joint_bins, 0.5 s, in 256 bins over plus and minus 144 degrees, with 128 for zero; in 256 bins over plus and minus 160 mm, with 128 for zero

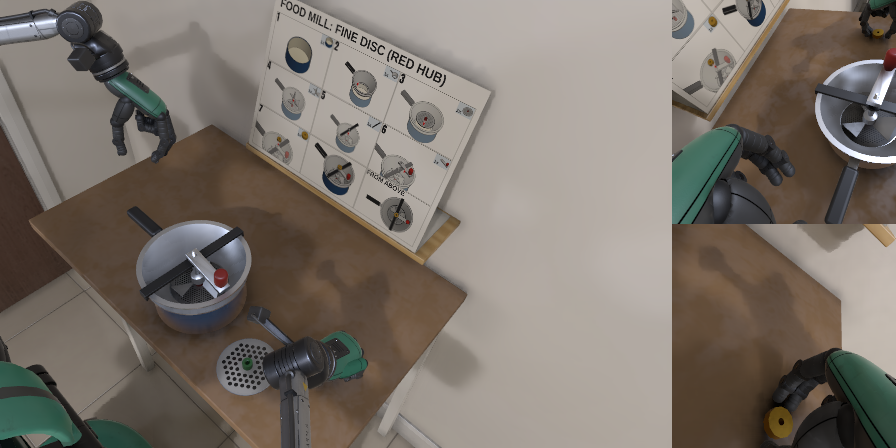R joints 53 75 -67 121 36 -57 64, 476 -281 16, 0 0 -100, 100 -9 0, 35, tips 15 22 125, 23 73 125, 7 72 125, -10 40 66, -21 39 60. L joints 102 63 -83 105 106 -77 8, 466 192 225, -35 -4 -94, -74 62 25, 40, tips 15 -19 125, 24 -74 125, 6 -74 126, -10 -40 66, -21 -39 59. Torso joints 236. Base. Camera 152 -478 804, 55 39 -74, 65 -75 10

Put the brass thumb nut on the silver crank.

128 128 128 128 128 128 128 13 129 146 122 127 119 126 127 119 125 128 128 126 128 128 126 128 128 128 128 128 128 128 106 128 128 128 128 128 128 128 128 128 128 128 128 128 128 128 128 128 128 128
